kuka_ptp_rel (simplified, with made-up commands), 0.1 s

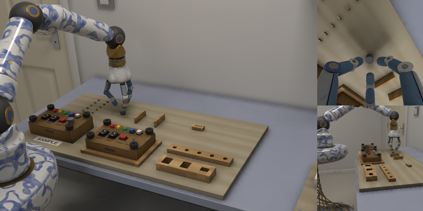R joints -24 54 -43 80 39 61 44, 609 -19 67, -1 0 -100, 34 -94 0, 34, tips 0 -25 147, 21 12 147, -22 13 146. Torso joints 535. Base. Camera -598 -894 766, 77 46 -44, 48 -87 -7

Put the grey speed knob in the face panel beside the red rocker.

GRIP(34.3)
